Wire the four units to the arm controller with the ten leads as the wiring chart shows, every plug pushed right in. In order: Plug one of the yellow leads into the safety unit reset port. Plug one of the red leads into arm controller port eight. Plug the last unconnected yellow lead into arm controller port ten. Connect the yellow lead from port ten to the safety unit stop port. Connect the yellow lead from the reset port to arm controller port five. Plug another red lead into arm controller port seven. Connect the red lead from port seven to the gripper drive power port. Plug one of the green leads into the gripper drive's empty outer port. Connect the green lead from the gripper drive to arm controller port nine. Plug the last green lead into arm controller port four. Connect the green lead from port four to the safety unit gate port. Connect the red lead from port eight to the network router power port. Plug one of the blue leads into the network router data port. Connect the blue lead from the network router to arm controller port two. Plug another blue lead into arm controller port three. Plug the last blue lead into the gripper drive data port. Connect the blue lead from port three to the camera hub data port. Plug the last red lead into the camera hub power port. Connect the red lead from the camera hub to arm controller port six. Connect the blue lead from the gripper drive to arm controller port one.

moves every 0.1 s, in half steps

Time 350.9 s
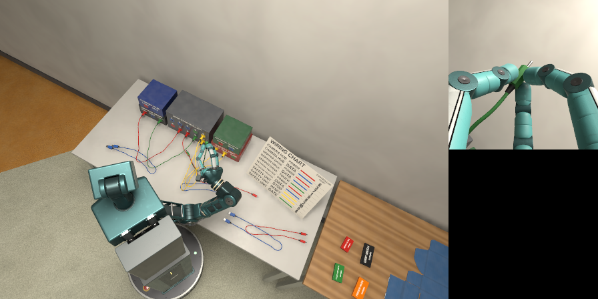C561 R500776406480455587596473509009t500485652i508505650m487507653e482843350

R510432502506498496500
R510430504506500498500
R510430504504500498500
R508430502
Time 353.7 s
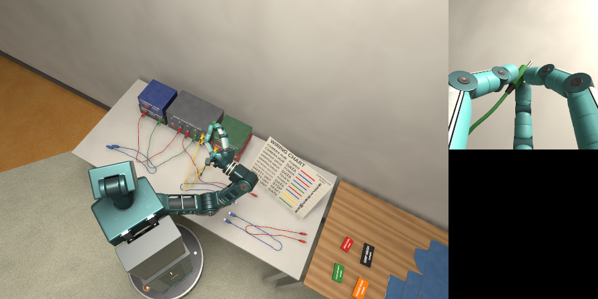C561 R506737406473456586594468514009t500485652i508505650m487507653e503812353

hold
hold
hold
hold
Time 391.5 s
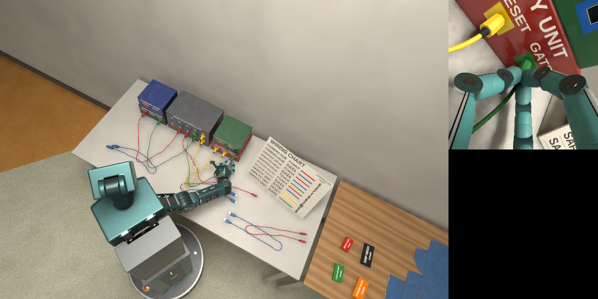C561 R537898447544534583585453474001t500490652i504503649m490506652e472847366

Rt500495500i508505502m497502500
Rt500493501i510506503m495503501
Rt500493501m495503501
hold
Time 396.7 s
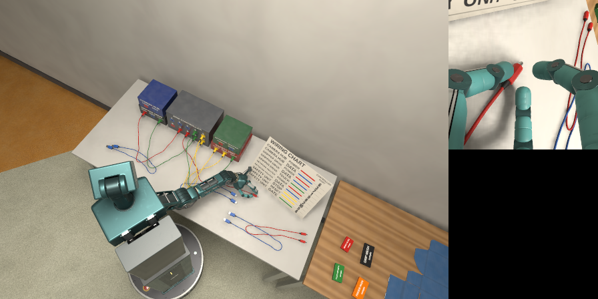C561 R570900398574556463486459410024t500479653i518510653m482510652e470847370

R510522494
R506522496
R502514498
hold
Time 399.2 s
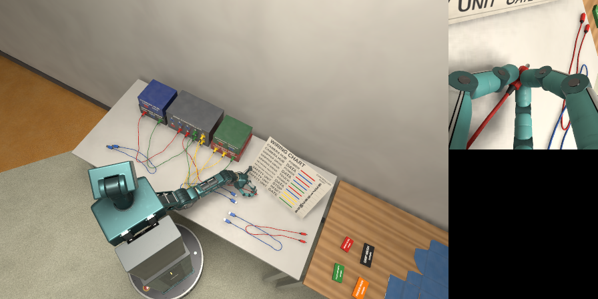C561 R570896398574556463486459410007t500485652i506503649m487507652e470847369

R500494500
hold
hold
R494490504500494500500
R488478506500486502500i501501501m503498499
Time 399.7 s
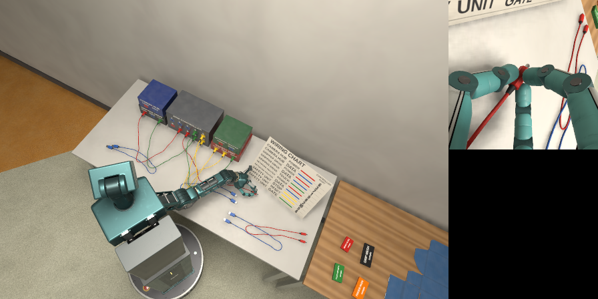C561 R570895399574556464488459410009t500485652i507504649m487508652e469848369

R480466510500476502500t500503499
R474456515500470502500
R470450521498468502500
R469446525498466504500
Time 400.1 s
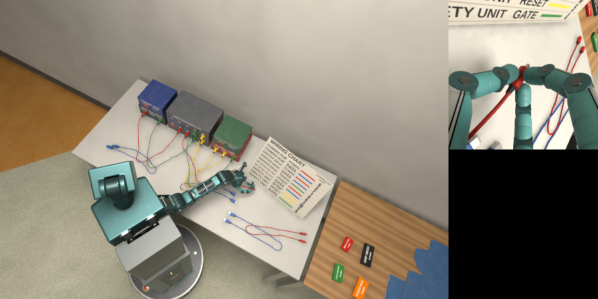C561 R565886403579557480507459409010t500485652i508505650m486508653e464852364

R469446527500464504500t500504498i499499499m505497497
R469444527500464502500t500505498i498499499m506496497
R467446527498464502500
R465446529498464504500t500506498i498499499m507496497
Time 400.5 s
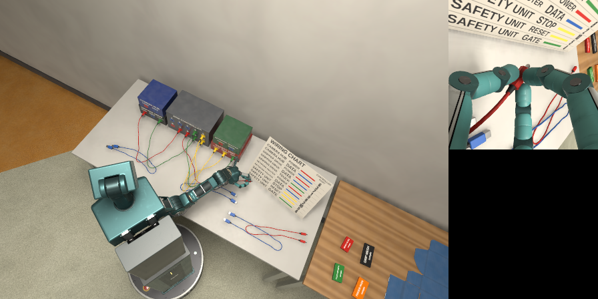C561 R558876408581559499529458414008t500486652i507504650m487508652e462854362

R467446529500466504500
R467446529500466504500
R465452529500464504500
R461456531500464504500
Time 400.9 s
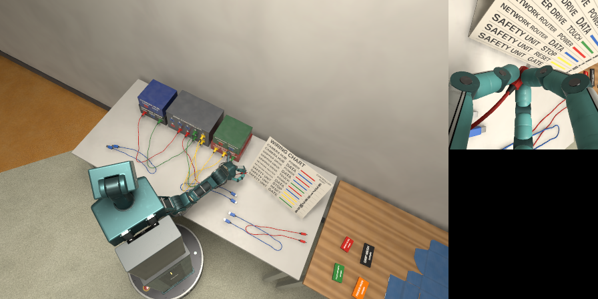C561 R550865415577561520552459425007t500486653i506503649m487508652e464853362

R455462533500464502500
R449470535500464502500
R443482539500464500500
R435492543502464500500
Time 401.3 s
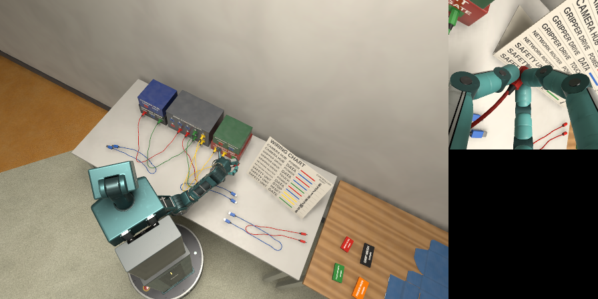C561 R538857424567561542573460444007t500486653i506503649m487508652e465852363

R425504546504464498500t500504498i501500501m505497498
R421512550504466498500t500503498i502501501m504498498
R421520552504466498500
R427524552504464498500i502501501
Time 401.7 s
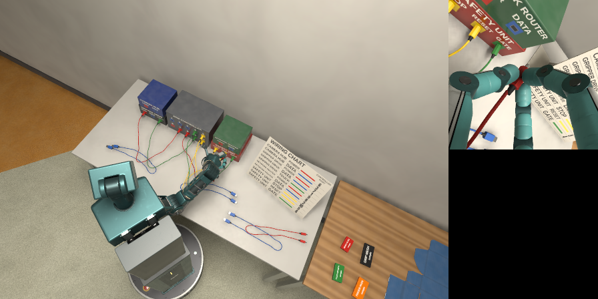C561 R521859435554559560584459464009t500486652i507504650m487508652e459855364

R439530549504464498500t500503499
R455532547504468498500
R479536542502478498500
R501538538500488500500
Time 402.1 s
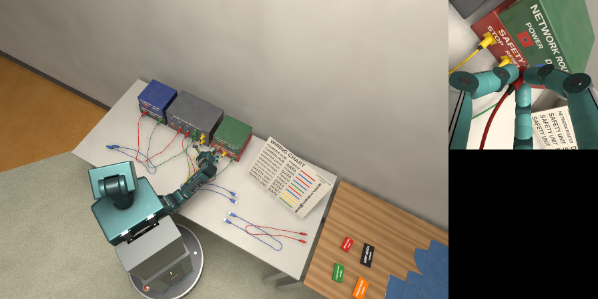C561 R511865445541557571589459481009t500485653i508505650m487508652e456856365

R513540534500496500500
R517538532
R517532530
R515522526t500504498i499499499m505497498
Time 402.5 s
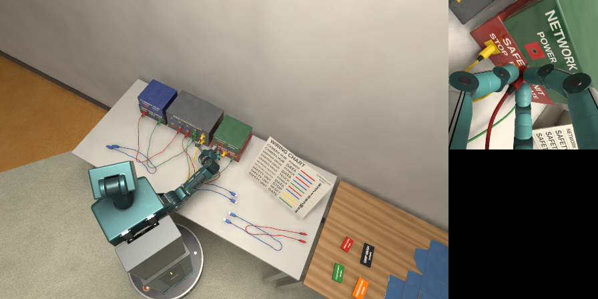C561 R513873452539556573590459484009t500485653i508505650m487508652e458854368

R508512516t500505498
hold
Rt500504498i500500501m504498498
Rt500503499
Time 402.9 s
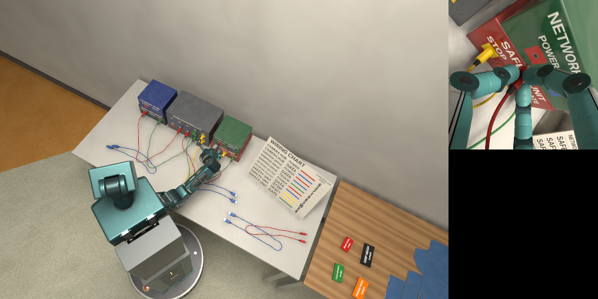C561 R515876455539556573590458484009t500486652i507504650m487508653e459853370

R500498500
R506498512502502500500
R510498522502504500500
R508498520
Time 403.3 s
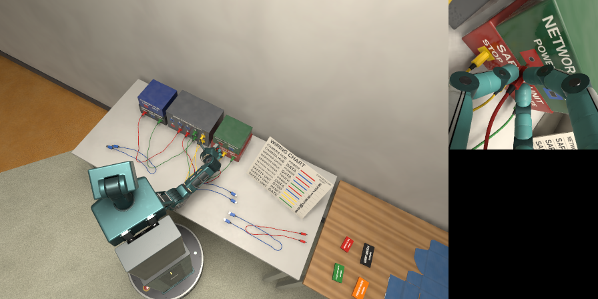C561 R516875458540556573589459482009t500486653i508504651m487508652e460852371

R506498514
R506500508
R504500506
R504500506
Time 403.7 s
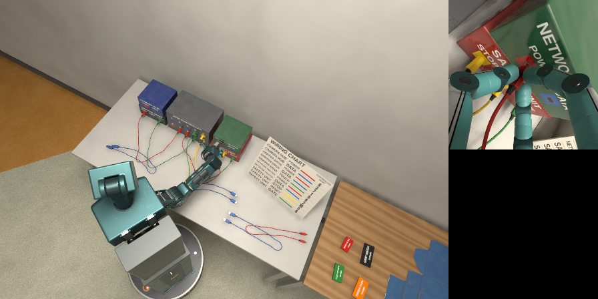C561 R517875460540556572589459482009t500486653i508504651m487508652e461851373

R504500508
hold
hold
hold
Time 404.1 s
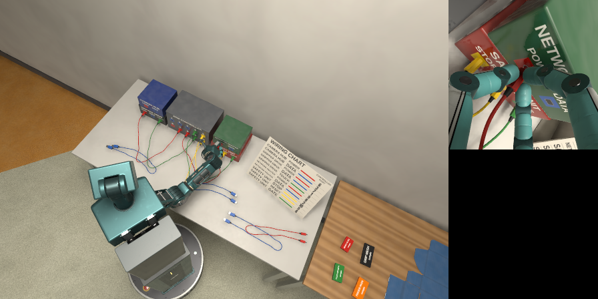C561 R518875460540556572589459482009t500486653i508504651m487508652e462850373

Rt500504498i500500499m505498498
Rt500505498i499499499
R496500492
R490500480t500504498m505498498
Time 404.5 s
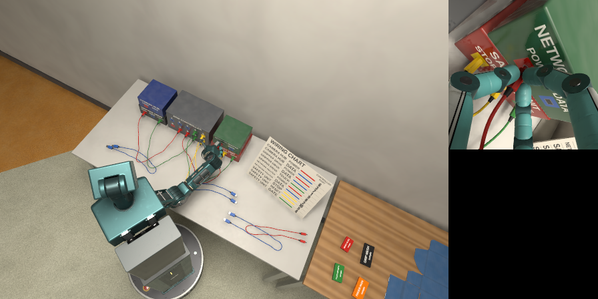C561 R517875460541556573589458482007t500488652i507504650m487507652e461850373

R493504470500502500500t500502499i501500501m504498499
R501506464t500497502i505503503m498501502
R515512456500504500500t500497502
R529518447500508500500m498501501
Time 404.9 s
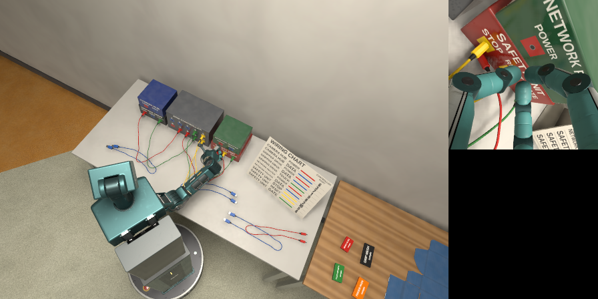C561 R518877452542556572589458480008t500488652i510506652m489506652e459853368

R535520443500510500500t500499500
R537520443500508500500
R535524445500508500500
R537528449500508500500
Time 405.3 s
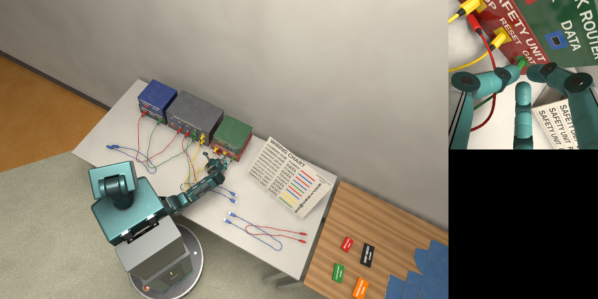C561 R526881440546556569587459475010t500487652i512507653m489507652e459855362

R539534455500508500500
R539542461498508500500
R539546463498510500500
R539544465500510500500
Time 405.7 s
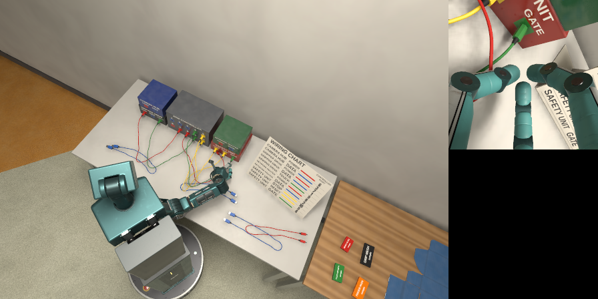C561 R534890431550556566586459470010t500487652i512507653m489507652e461855359

R537540465500508500500
R531538469500506500500
R520534482
R508530492
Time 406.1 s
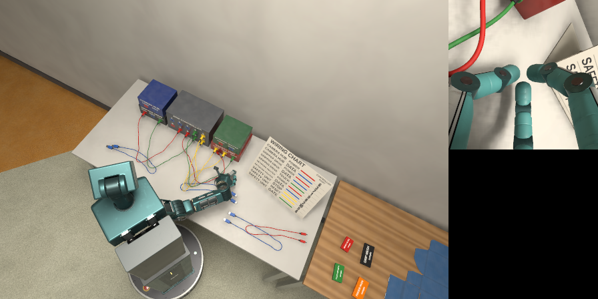C561 R541898425553556564584459466010t500487652i512507653m489507652e464854357

R502530498
R498528500t500497500i502501500m497501500
R498516500t500492500i506504500m493504500
Rt500493500
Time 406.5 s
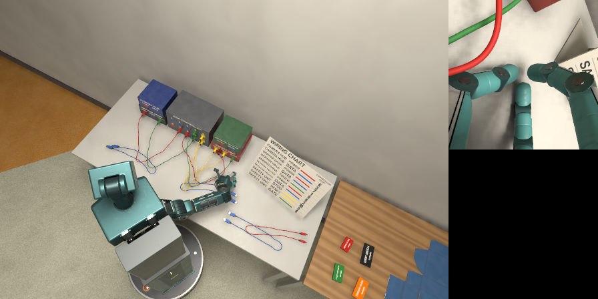C561 R541904424553556564584459466012t500485652i512507653m488507652e465854357

Rt500494500
Rt500496501
Rt500496501m498501501
Rm498501501
R496502498
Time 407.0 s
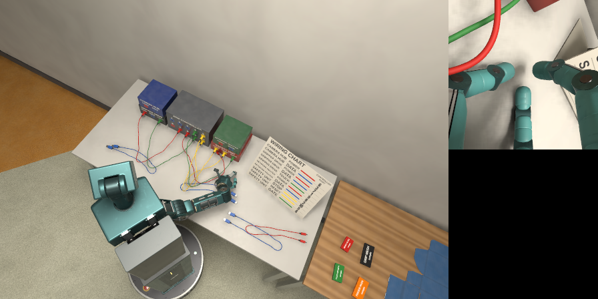C561 R541903424553555564584459466023t500480652i518510653m483510652e465854357

R494500496m498501501
R496500496t500496502m498501501
Rm498501501
hold
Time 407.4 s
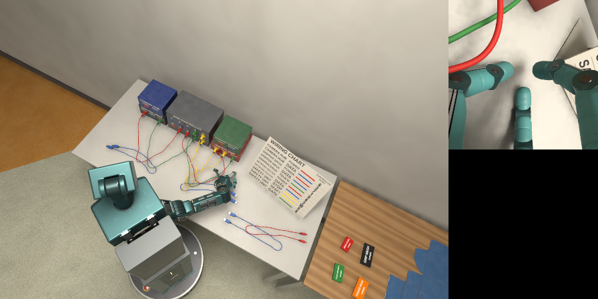C561 R541903424553556564584459466025t500479653i518510653m482511653e464854357

hold
R506486494498498500500
R510468486498496500500
R508454486500490500500t500501500m501500500
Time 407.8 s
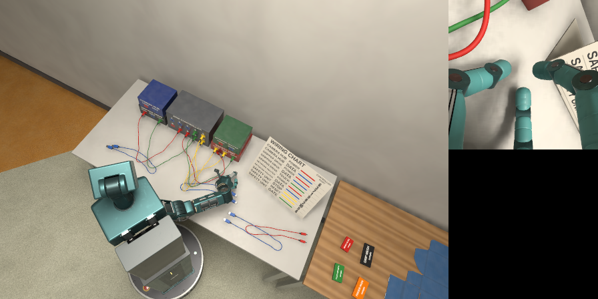C561 R542899422552556564585458468028t500476654i518510653m481511653e465854356

R498452490500484500500t500502499m501499499
R492452494500480500500t500503499
R488454496500480500500
R484462498500480500500
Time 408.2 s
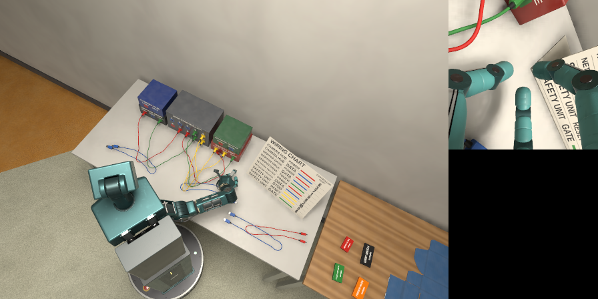C561 R540889421542556571589458480025t500479653i518510653m482510652e468852355

R480474500500478500500
R478484502500478500500
R476492503500480500500
R476496505500480500500
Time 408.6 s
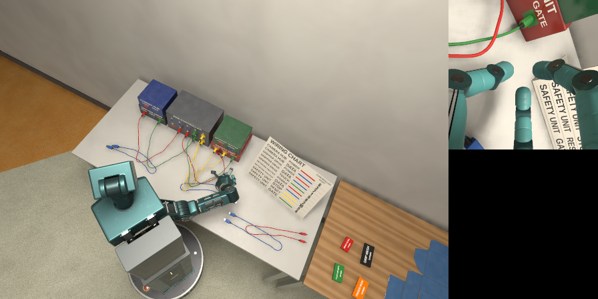C561 R534886421530556577591458495025t500479653i518510653m482510652e470851356

R476498505500478500500
R476498505500478502500
R476498505500480502500
R480496504500484500500
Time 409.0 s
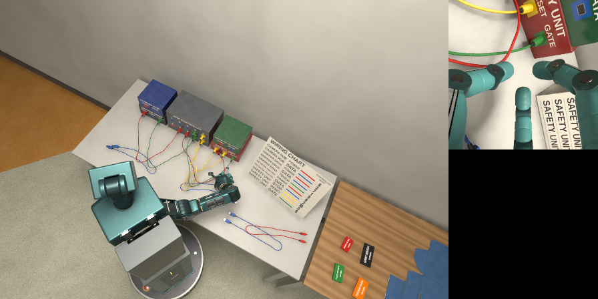C561 R529885422518556581591459509025t500479653i518510653m482510652e472850356

R486498502500488500500
R492500502
hold
hold
hold
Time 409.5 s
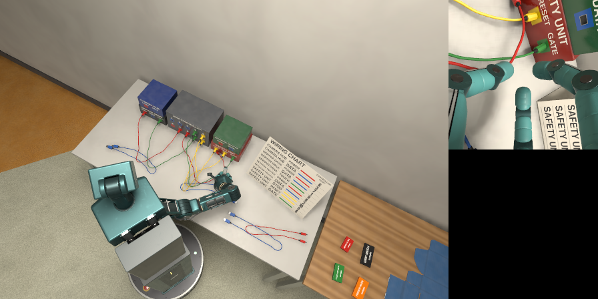C561 R527885423515556581590459512025t500479653i518510653m482510652e472849357

R500510516500502500500t500501500i498499500
R503520532500504500500t500505498i494497497m505497498
R503524540500504498500t500503500i498499500m502499500
R505524538500504498500t500502499i497498499m502499499
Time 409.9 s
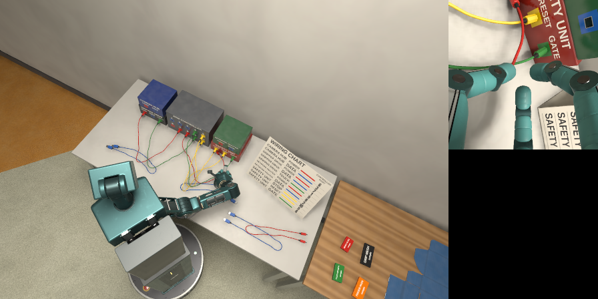C561 R528889428517556581590459510018t500483652i514508651m485509651e473848359

R505524528t500505498i494496497m506497497
R502524514t500501500i499500500m500500501
R500524506t500504499i496498498m504498499
R500522504t500506498i493496497m507496497
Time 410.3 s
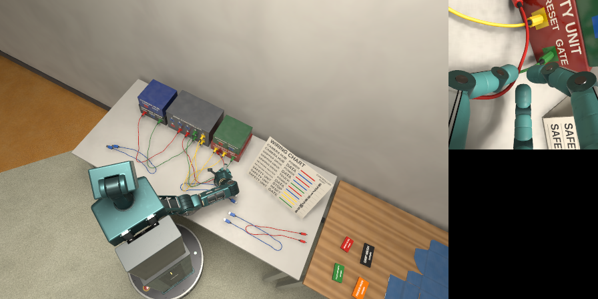C561 R528894433518556581590458509013t500485651i512507651m486508651e474847362

R500512502t500498501i503502502m499501501
hold
R500500500t500494502m494503503
Rt500503501i498499501m502499501
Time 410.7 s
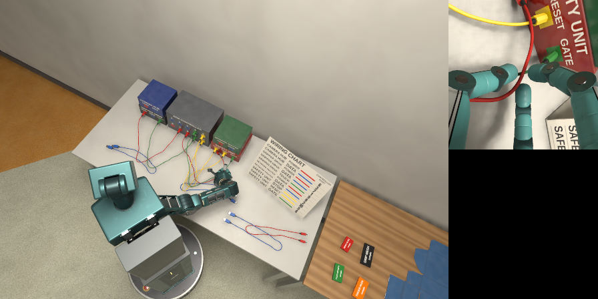C561 R528896433518556581590458509014t500484652i513507652m487508652e474846362

hold
hold
Rt500505500i495497500m504498500
Rt500505500m504498500
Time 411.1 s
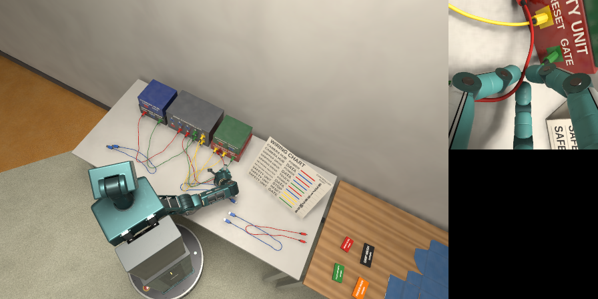C561 R528896433518556581590458509007t500488653i510506653m489506652e474846362

Rt500505500i495497500m504498500
Rt500506499i494497499m504498500
Rt500507499i493496499m504497500
Rt500506499i492496499m505497500
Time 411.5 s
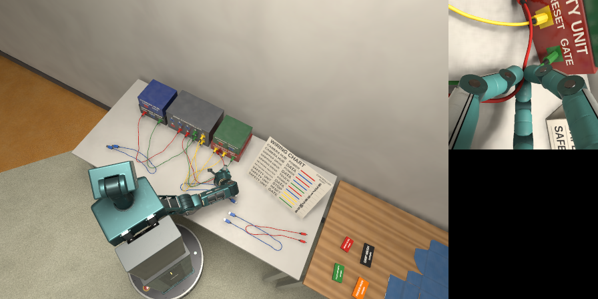C561 R528896433518556581590458509002t500491654i508505655m492504653e474846362

Rt500502498i497498498m506497499
Rm507496499
Rt500509496i490494494m507496496
R500494498504502500500t500514495i484491492m511494493
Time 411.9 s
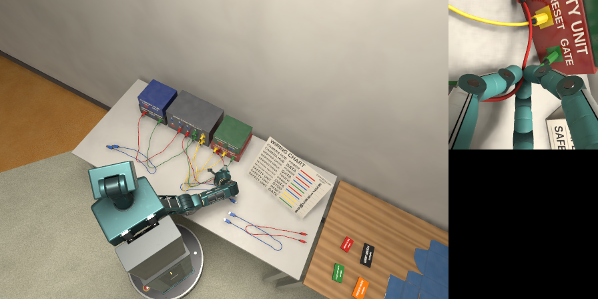C561 R528896433518556581590458509000t500490654i508505654m495503654e474846362

R502486494508502498500t500518492i480488488m515491488
R502480492512504498500
R500478490512504498500
R500478490512504498500
